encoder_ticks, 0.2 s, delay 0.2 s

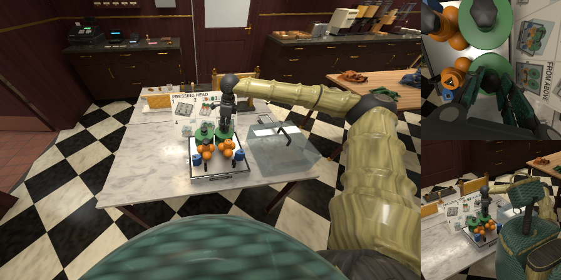R joints 94 45 88 110 93 89 -6, 703 -143 192, 0 1 -100, 94 -33 0, 35. Torso joints 629. Base. Camera 130 -8 698, 68 -7 -73, -10 -100 0
3120,2560,3046,3296,3108,3061,1976,35,629,0,0,2048

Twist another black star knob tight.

3128,2559,3037,3294,3112,3063,2513,26,629,0,0,2048
